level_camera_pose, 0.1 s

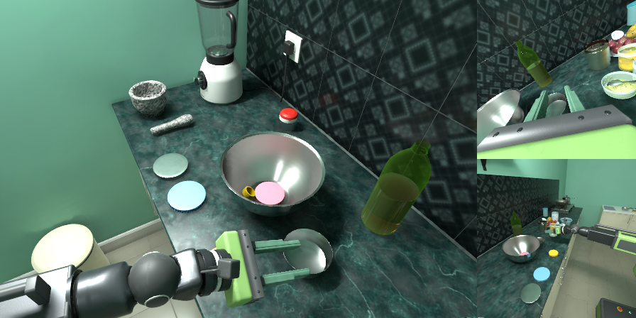R 107 512 264, 90 34 29, 22 23 -95, 40. Camera 646, 0 69 72, 100 0 0
R527628316590534529522523405040

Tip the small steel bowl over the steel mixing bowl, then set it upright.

R527627316590532529522523405040
